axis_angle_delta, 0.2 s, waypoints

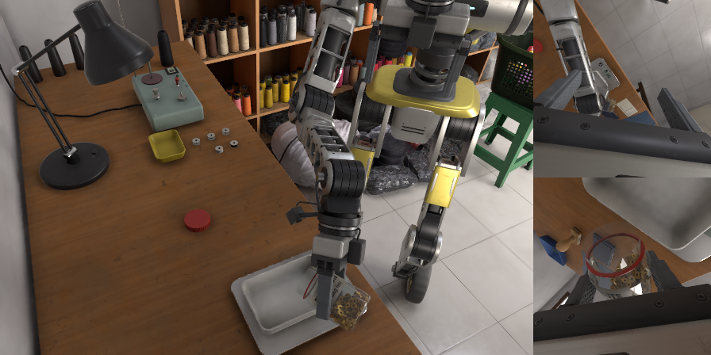R 654 -92 106, 59 13 -80, -81 16 -57, 67. L 400 -58 388, 0 0 -100, 0 100 0, 110. Camera 1031 -75 742, -68 -23 -69, -33 94 1

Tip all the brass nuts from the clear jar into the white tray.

right position: -0.1 -0.1 0.1; rotation: 0.98 -0.22 0.00 1.6; gripper: 5.8
left position: 0.0 0.0 0.0
